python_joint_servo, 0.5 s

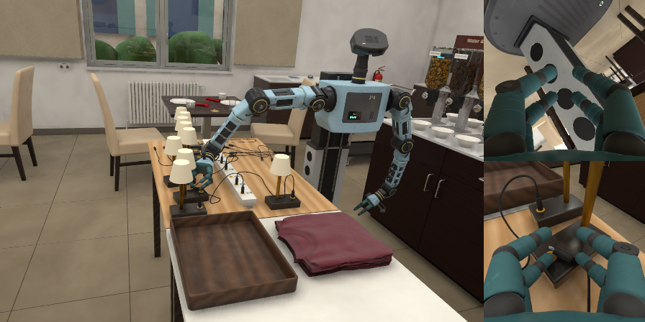R joints -23 94 -85 65 -67 -72 -55, 172 -787 863, 81 -46 -35, -49 -87 0, 28, tips 19 -22 131, 19 22 131, -19 22 131, -19 -22 131. L joints -6 33 -98 33 7 51 -146, -27 223 508, -10 -77 -64, 66 -53 53, 17, tips 19 17 131, 19 -17 131, -19 -16 131, -19 17 131. Torso joints 702. Base. Camera 1447 -1061 1465, -88 32 -36, 31 95 7
right.servo_j([-0.397, 1.639, -1.485, 1.130, -1.174, -1.265, -0.954])
right.gripper.move(0.028)
right.move_thumb(0.019, -0.022, 0.131)
right.move_index(0.019, 0.022, 0.131)
right.move_middle(-0.019, 0.022, 0.131)
right.move_ring(-0.019, -0.022, 0.131)
left.servo_j([-0.096, 0.575, -1.703, 0.569, 0.120, 0.884, -2.547])
left.gripper.move(0.017)
left.move_thumb(0.019, 0.017, 0.131)
left.move_index(0.019, -0.017, 0.131)
left.move_middle(-0.019, -0.016, 0.131)
left.move_ring(-0.019, 0.017, 0.131)
torso.move(0.702)
base.move(0.000, 0.000, 0.000)

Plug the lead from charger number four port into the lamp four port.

right.servo_j([-0.402, 1.615, -1.490, 1.084, -1.200, -1.290, -0.931])
right.move_thumb(0.019, -0.021, 0.131)
right.move_ring(-0.019, -0.023, 0.131)
left.servo_j([-0.096, 0.576, -1.703, 0.571, 0.120, 0.883, -2.547])
left.gripper.move(0.018)
left.move_thumb(0.019, 0.016, 0.131)
left.move_middle(-0.019, -0.017, 0.131)
